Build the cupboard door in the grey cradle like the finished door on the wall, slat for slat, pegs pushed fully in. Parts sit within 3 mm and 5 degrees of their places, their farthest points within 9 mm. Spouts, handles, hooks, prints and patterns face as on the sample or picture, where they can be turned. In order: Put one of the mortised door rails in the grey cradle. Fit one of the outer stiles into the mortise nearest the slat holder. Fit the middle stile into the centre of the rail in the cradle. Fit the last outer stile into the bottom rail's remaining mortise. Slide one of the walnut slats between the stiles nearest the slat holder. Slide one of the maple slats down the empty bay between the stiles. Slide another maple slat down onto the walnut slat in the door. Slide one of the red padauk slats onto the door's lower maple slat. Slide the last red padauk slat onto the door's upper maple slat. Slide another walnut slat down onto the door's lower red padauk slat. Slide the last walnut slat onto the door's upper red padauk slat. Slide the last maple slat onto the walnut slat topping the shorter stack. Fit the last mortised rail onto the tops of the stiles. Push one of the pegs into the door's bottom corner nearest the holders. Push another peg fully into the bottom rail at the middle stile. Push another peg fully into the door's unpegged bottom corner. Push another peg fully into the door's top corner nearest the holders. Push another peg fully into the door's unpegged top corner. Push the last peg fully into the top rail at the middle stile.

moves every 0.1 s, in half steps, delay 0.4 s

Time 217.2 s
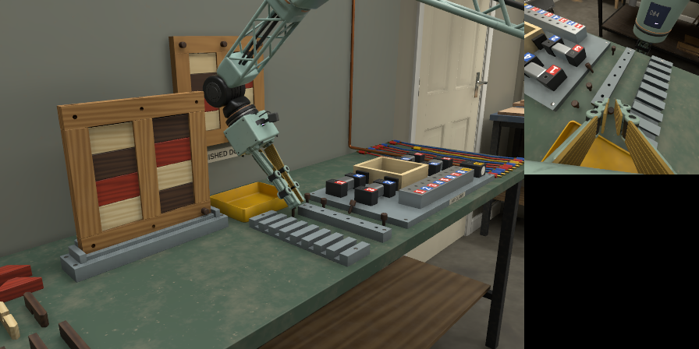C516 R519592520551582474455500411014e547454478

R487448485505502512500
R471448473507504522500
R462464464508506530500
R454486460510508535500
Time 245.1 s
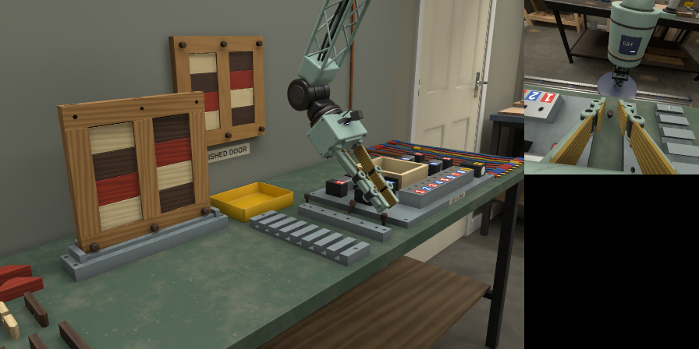C516 R572589498549570448427500432030e573434487

hold
hold
R500500500500500502478
hold
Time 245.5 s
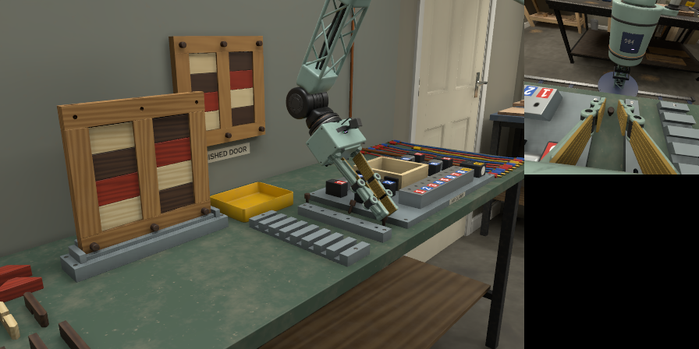C516 R572592498549570449427501431030e572436488

hold
hold
hold
hold
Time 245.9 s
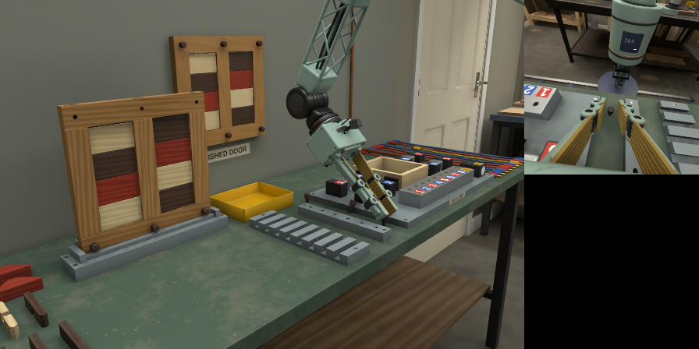C516 R572592498549571449427500431023e572436488

R500496500
R500480500
R498460500502502500500
R488440497504504508500
R472428495505504518500
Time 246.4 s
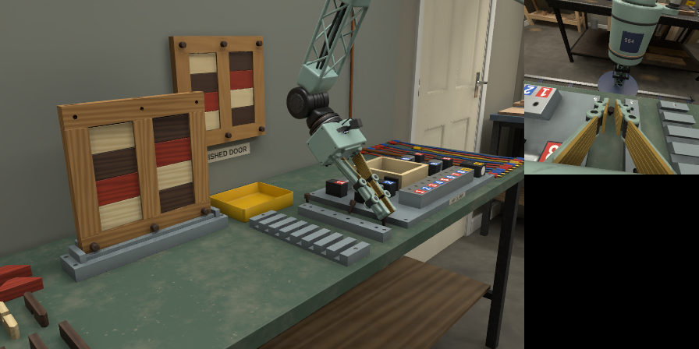C516 R572592498549571449427500431014e572436488

R460434494509506528500
R452448494510508533500
R448458491512510535500
R444460491514510535500
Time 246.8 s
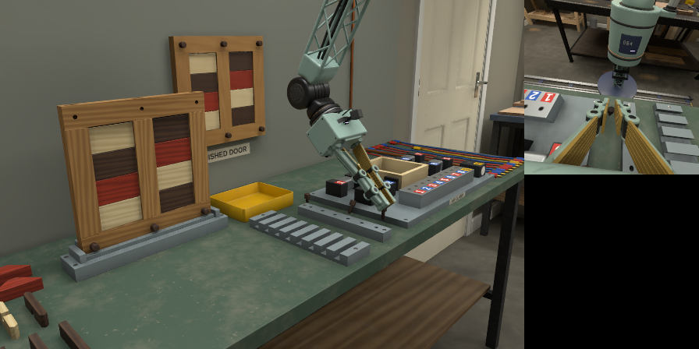C516 R569581498543575450426497432014e577424483

R442460491516510535500
R442462493516508537500
R440462493516508535500
R438462491518508535500
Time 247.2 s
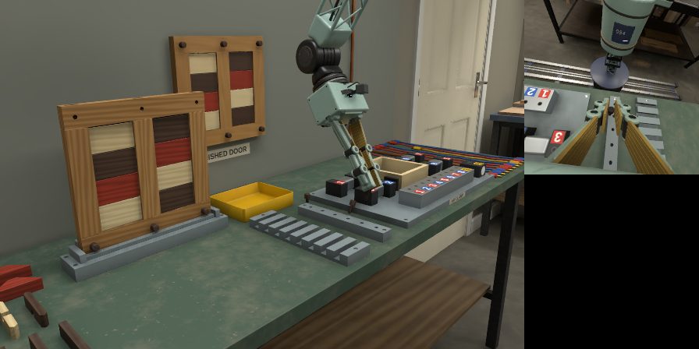C516 R560572496525586455425488435014e586407472

R434460489520508533500
R432460489524508531500
R430458490524508531500
R430456490527506529500
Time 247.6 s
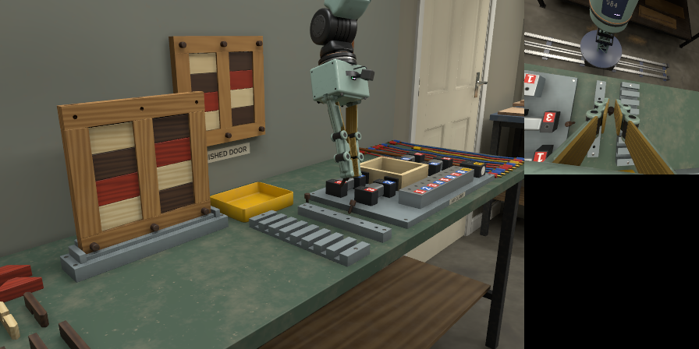C516 R545563494499595468426477437014e594394460

R428454490527506527500
R425454488529506525500
R423454488531504524500
R421450488533504524500
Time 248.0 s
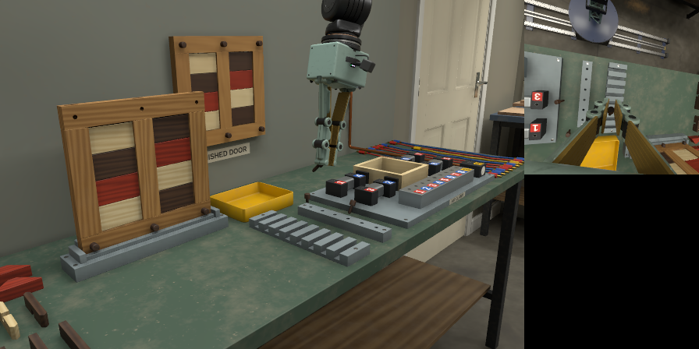C516 R533555492480596483428474436014e600383445

R419450488533504522500
R419448488535504518500
R415446488535504516500
R411446487535504514500
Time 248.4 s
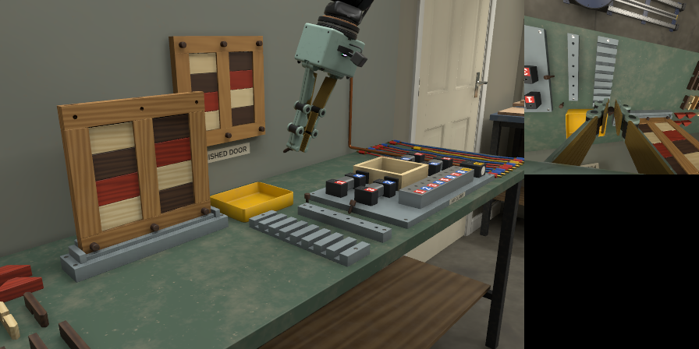C516 R515544490462592507430477432014e602376431

R404444491535506512500
R402442495536508510500
R412452502530508506500
R423468508524506505500
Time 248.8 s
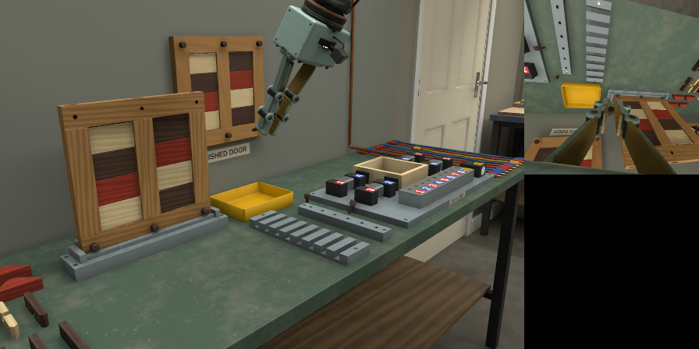C516 R498534487453583530430487430014e599373418

R445482513516502505500
R465492512
R481498511
R490504509
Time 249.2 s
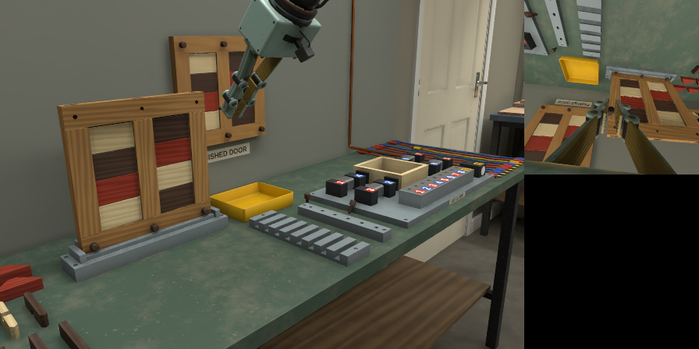C516 R482526487453574548427498432014e591375411

R496500504
hold
hold
hold
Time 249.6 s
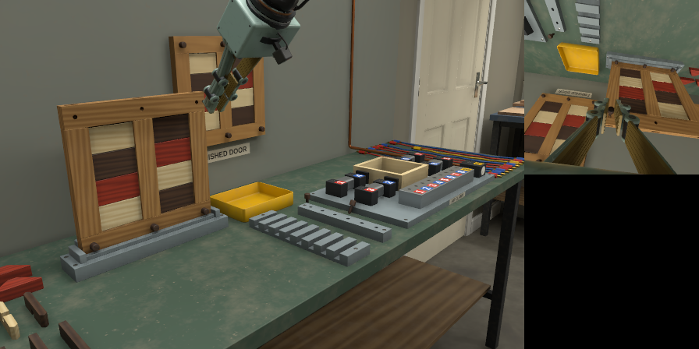C516 R476525490452571551427500432014e587377412

hold
R492504508
R485506513
R481506517500498500500
R483498515
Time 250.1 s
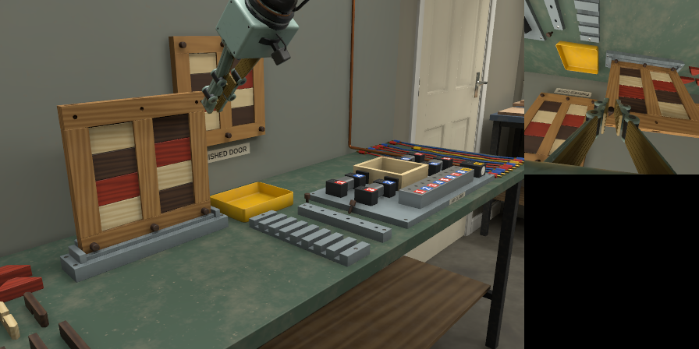C516 R475524490452571551427500432014e587377412

R485498513
R486498509
R490496509
R491496512
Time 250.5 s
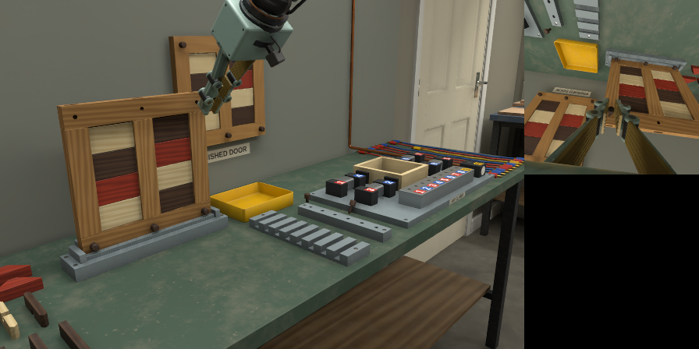C516 R472525493451571551427500431014e585379414

R493498514
R493502514
R491504512
R487504511
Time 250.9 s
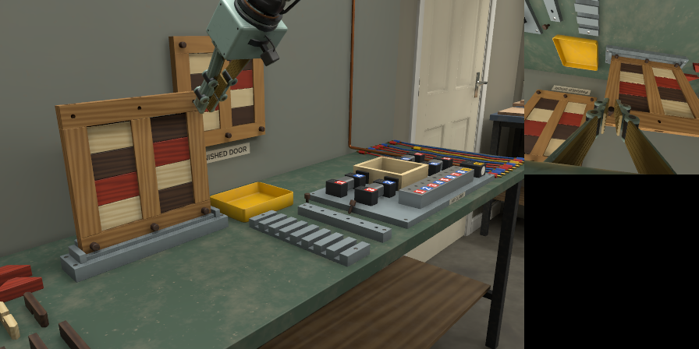C516 R470525495451571551428500431014e584379415

R485500513
R483498515
R485498513
R490498509
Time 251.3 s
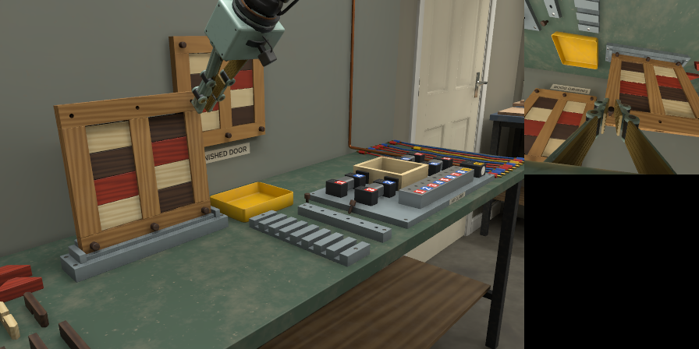C516 R468525497451571551428500431014e583381417

R500498500
R508500490
R515500483
R519500481
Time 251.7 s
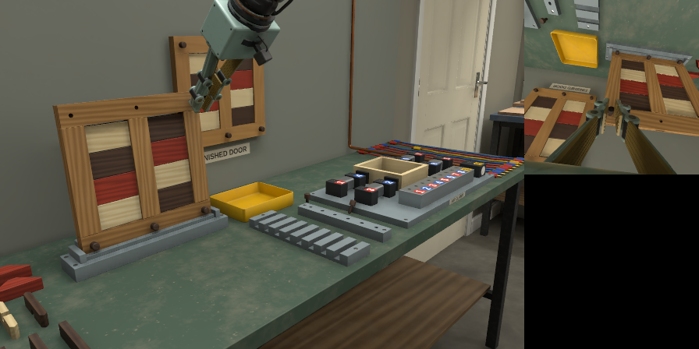C516 R467525498452571551428500431014e582381417

R517500483
R513500489
hold
hold
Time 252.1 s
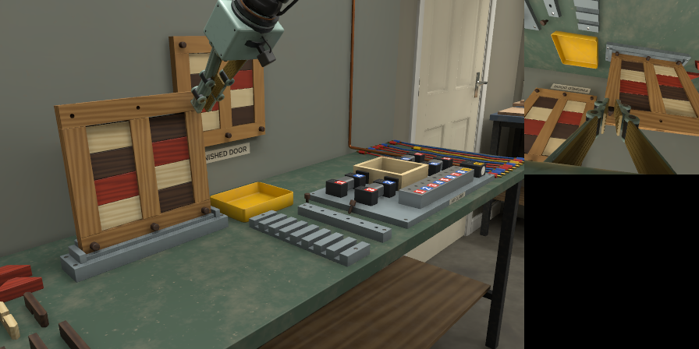C516 R469525495451570551427500431014e583380415

hold
hold
R500500498500500500511
hold
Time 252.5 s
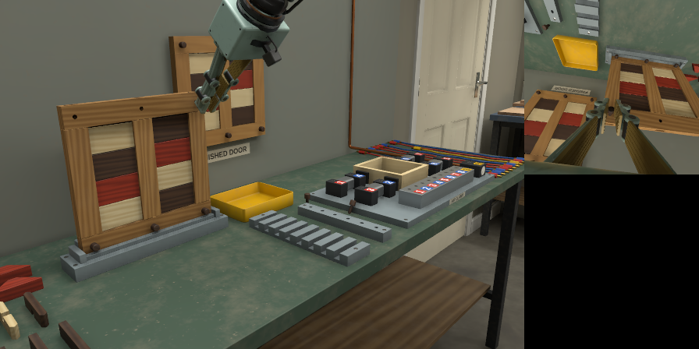C516 R471525494451571551428500431014e584379415

hold
hold
R502500500
R508500494
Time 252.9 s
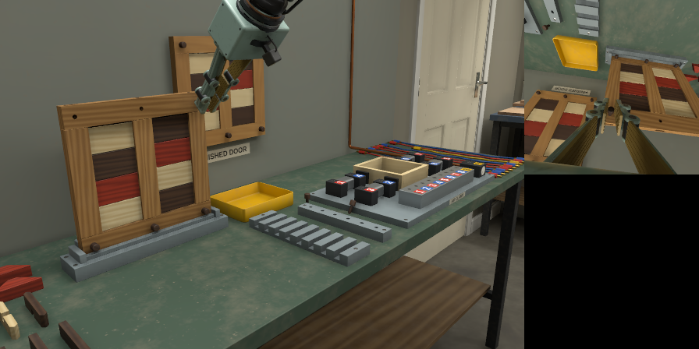C516 R471525494451571551428500431025e585379415

R515502485
R517502481
R515502483
R510500493
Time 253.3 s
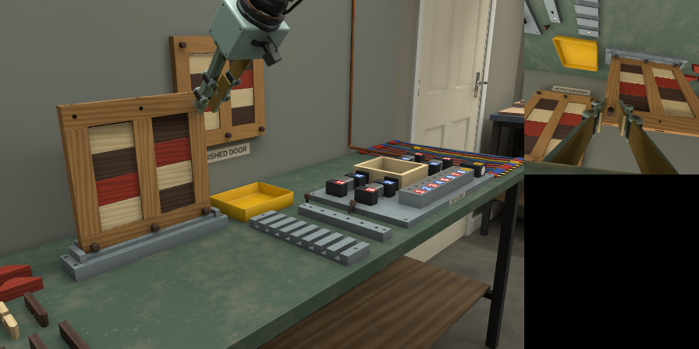C516 R472525493451571551428500431025e585379414

R504500498
hold
hold
R500500500500502500483
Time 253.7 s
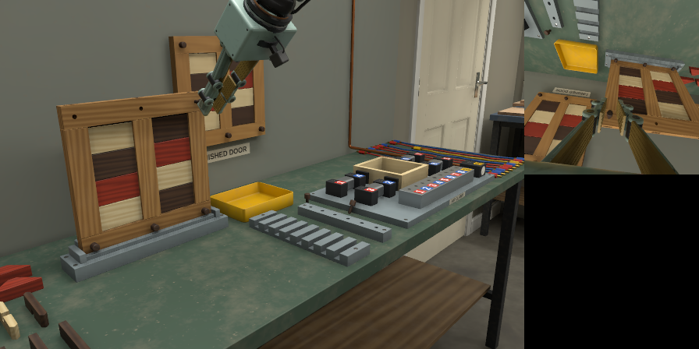C516 R475525490451571551428500431025e587377413

hold
hold
hold
hold
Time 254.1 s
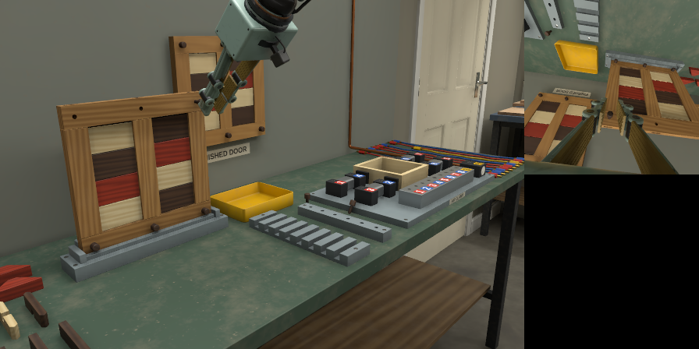C516 R475525490451571551427500432024e587377413

R492498508
R483498519
R477500527
R475500527
